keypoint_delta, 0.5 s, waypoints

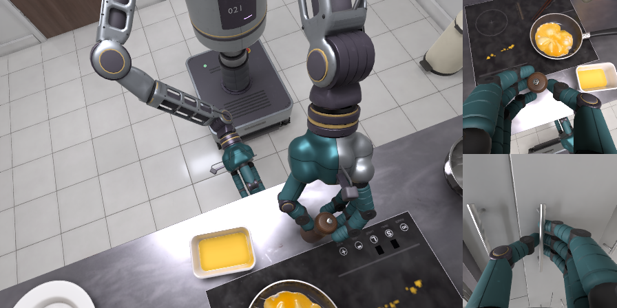R 8 1019 202, 40 21 -89, -9 98 19, 0, tips 0 -10 230, 37 8 233, 0 10 234, -37 12 235. L 143 624 75, 3 80 -59, -100 0 -5, 38, tips 0 29 230, 37 -25 232, 0 -37 235, -37 -20 231. Camera 1223, -9 93 36, 100 9 0

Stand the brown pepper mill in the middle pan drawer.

R458500617499500500500500500t500521489i500488495m500486494r500486493 L460477608514501503485500500t500479492i500508497m500524493r500504499
